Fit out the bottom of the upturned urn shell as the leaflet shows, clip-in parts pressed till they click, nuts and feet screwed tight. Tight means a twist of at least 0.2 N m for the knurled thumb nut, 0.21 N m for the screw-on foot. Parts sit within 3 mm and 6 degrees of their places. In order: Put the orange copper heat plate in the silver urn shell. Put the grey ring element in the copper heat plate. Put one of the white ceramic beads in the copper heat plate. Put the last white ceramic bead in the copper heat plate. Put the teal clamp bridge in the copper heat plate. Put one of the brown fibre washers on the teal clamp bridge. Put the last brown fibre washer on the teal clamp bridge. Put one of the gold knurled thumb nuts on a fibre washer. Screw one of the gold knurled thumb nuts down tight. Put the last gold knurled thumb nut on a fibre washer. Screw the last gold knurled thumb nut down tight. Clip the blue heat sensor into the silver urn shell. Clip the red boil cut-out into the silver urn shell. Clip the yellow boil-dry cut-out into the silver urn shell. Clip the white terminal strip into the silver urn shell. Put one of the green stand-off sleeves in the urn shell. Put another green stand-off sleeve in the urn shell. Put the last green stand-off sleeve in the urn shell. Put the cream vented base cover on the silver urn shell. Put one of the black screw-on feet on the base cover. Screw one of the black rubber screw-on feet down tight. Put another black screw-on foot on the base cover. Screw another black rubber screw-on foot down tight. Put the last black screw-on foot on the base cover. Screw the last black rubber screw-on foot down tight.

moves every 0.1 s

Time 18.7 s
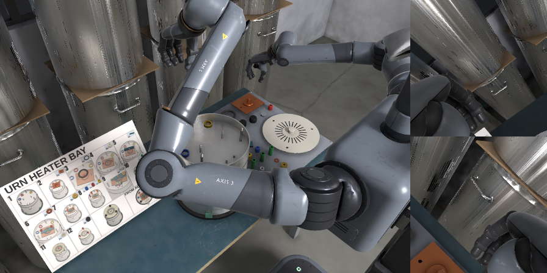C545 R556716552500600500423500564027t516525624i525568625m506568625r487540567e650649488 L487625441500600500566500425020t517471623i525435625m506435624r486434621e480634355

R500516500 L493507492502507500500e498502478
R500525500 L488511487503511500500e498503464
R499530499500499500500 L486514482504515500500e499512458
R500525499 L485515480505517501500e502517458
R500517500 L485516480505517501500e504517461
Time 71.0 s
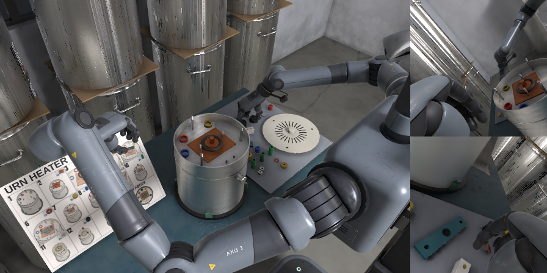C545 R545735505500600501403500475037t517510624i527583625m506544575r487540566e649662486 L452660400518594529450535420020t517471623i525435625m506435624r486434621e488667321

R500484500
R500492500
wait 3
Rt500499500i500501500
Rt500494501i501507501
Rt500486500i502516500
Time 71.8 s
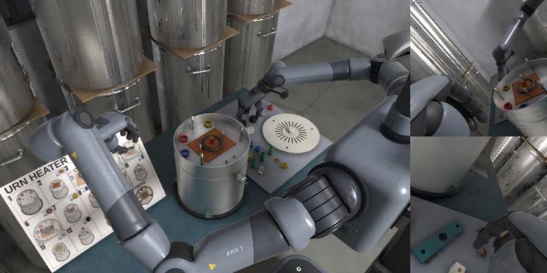C545 R545732505500600500403500475039t517508624i527584625m506544575r487540566e650661486 L452660400518594529450535420020t517471623i525435625m506435624r486434621e488667321

Rt500481499i502519499
Rt500483497i501514498
Rt500490498i501508498
hold
hold
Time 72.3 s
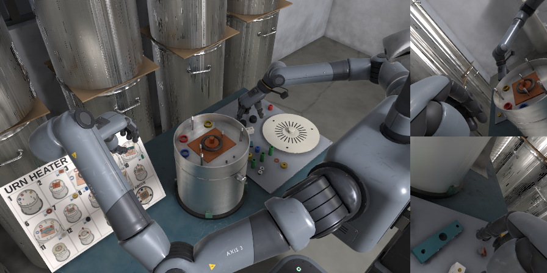C545 R545732505500600500403500475069t517488622i529603625m506544575r487540566e650661486 L452660400518594529450535420020t517471623i525435625m506435624r486434621e488667321

Rt500502501i500501500
R500500497500497500500t500508502i499495501
R501501492500493500500t500512502i499489501
R502501487500489500500t500513501i499487500
R502501484500485500500i499490497
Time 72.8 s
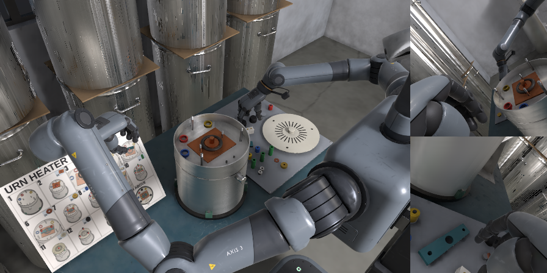C545 R545733501500600501406500465054t517497624i528593626m506544575r487540566e649661486 L452660400518594529450535420020t517471623i525435625m506435624r486434621e488667321

R502502482499483500500i499491491e494500501
R503503481499482499500i499489484
R503502481500482499500t500501496i499490487
R502502481500482500500t500505491i499490492
R502502480500482500500t500511484i499490498
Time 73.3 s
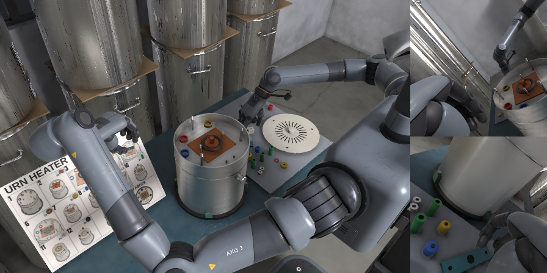C545 R546734491500600500423500436038t517506622i527576609m506544575r487540566e646662486 L452660400518594529450535420020t517471623i525435625m506435624r486434621e488667321

R503502481499482500500t500510486i499495499
R503502481499483500500t500510491i499495500
R502502481500483500500t500510497
R502502480500482499500t500502500i500497500
R502502481500482499500t500503499i499494498m500500498r500500498
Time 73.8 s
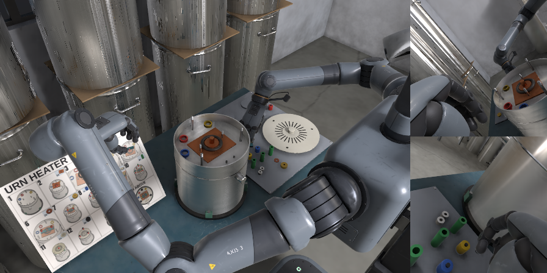C545 R548735480500600500449500414018t517521608i526568609m506544575r487540566e641665486 L452660400518594529450535420020t517471623i525435625m506435624r486434621e488667321

R502502482500482500500t500501500i500500499m500499500r500500501e489499501
R503503481500482500500t500504499i500501500m500500501r500500501
R503502481500483500500t500501500i500501501m500500501r500500501
R503502481499483499500t501504499i500496499m500500498r500500498
R503502481499482499500t500501500i500499500m500500499r500500499
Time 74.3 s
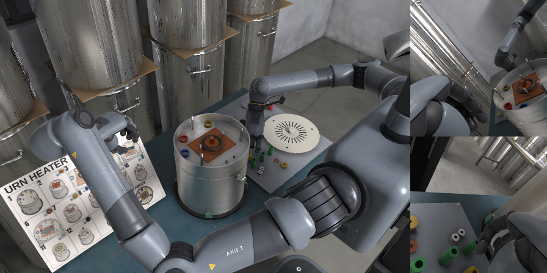C545 R549736470500600500481500402015t517523607i526566608m506544575r487540566e635666486 L452660400518594529450535420020t517471623i525435625m506435624r486434621e488667321

R502502481500482500500t500502500i500502500m500500501r500500501
R502502481500482500500m500500501r500500501
R502503481500483500500i500502501m500500501
R502502482500484500500
R502501483500485500500
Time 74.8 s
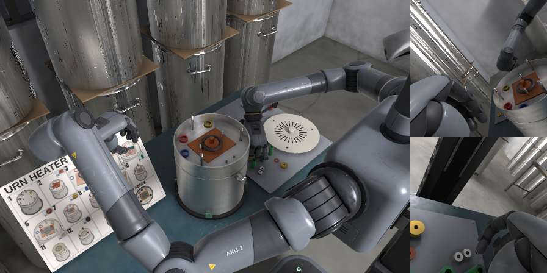C545 R550737459500600500515500401014t517525607i526567609m506544575r487540567e628668485 L452660400518594529450535420020t517471623i525435625m506435624r486434621e488667321

R502501487500488500500
R501501492500492500500
hold
R501500499500499499500
R501500500
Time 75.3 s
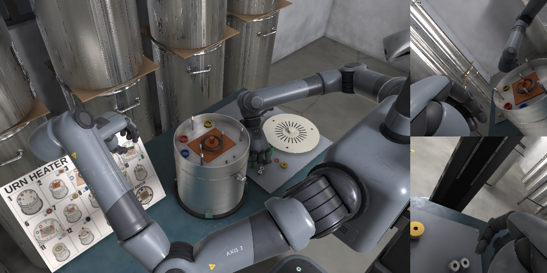C545 R550738455500600500528500404014t517525607i526567609m506544575r487540567e625669485 L452660400518594529450535420020t517471623i525435625m506435624r486434621e488667321

R500500500500500500500
R501502500
R503508498
R506516496e502503499
R507523495
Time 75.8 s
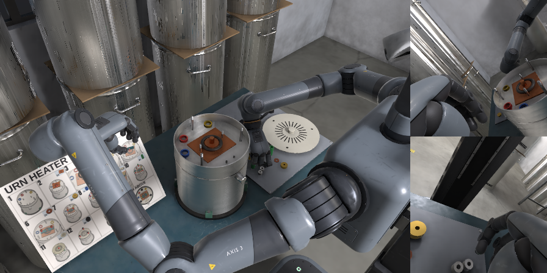C545 R552742454500600500528500404014t517525607i526567609m506544575r487540567e626670484 L452660400518594529450535420020t517471623i525435625m506435624r486434621e488667321

R506526497
R504523498
R501517499
R500509500
hold
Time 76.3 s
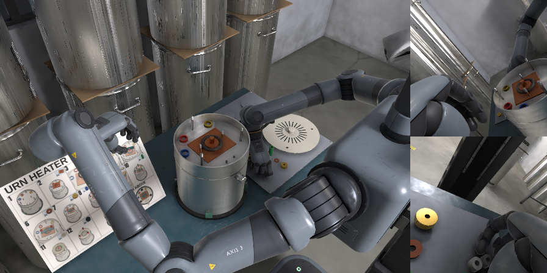C545 R553752453500600500528500404014t517525607i526567609m506544575r487540567e626674482 L452660400518594529450535420020t517471623i525435625m506435624r486434621e488667321

hold
hold
R500501500
hold
R500501499
R500501499t500502500i500497500
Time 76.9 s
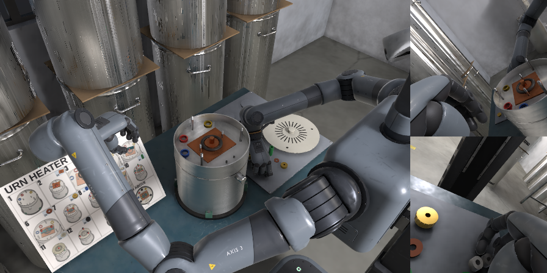C545 R553753453500600500528500404014t517525607i526567609m506544575r487540567e625674482 L452660400518594529450535420020t517471623i525435625m506435624r486434621e488667321

Rt500505500i500495500
Ri500495500
Ri500495500
Ri500495500
Rt500501500i500495500
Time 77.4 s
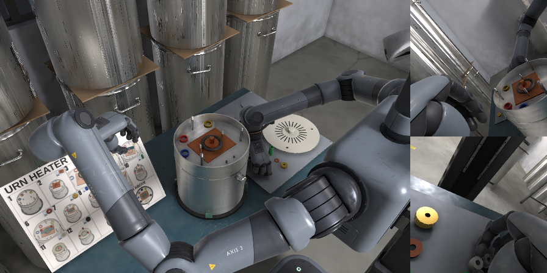C545 R553753453500600500528500404005t518530607i525560609m506544575r487540567e625674482 L452660400518594529450535420020t517471623i525435625m506435624r486434621e488667321

Rt500502500i500495500
Rt500498500i500499500
R500501501t500501499i500498498m500500499r500500499
Rt501505498i500496497m500500497r500500497
Rt501507497i500494496
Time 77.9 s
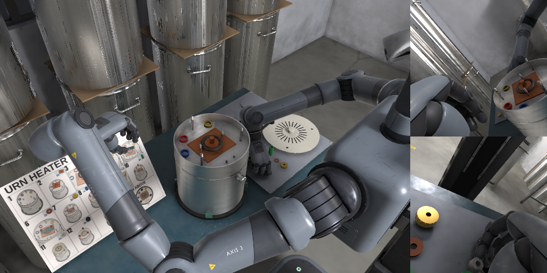C545 R553753453500600500528500404003t517531607i525557608m506544573r487540565e625674482 L452660400518594529450535420020t517471623i525435625m506435624r486434621e488667321

Rm500500497r500500497
R500501499t501507498i500493497m500500497r500500497
Rm500500497r500500497
R501501500m500500497r500500497
Rm500500497r500500497
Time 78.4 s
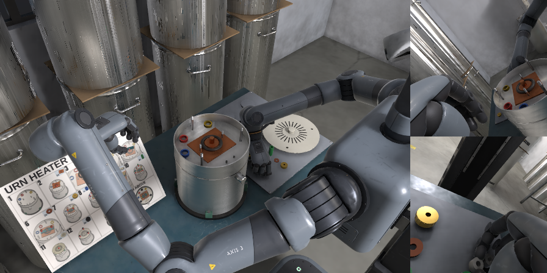C545 R553753453500600500528500404003t517531607i525557608m506544569r487540560e625674482 L452660400518594529450535420020t517471623i525435625m506435624r486434621e488667321

hold
R500502500m500500497r500501498
hold
hold
R500493500m500501498r500501499
R500485500
